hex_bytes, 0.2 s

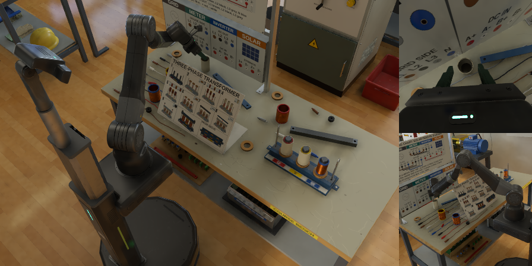R -57 1318 1621, 50 84 22, 41 0 -91, 59. Base. Camera 1437, -4 77 63, 100 5 0

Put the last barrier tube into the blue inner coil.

7F880082980080080076F800800800
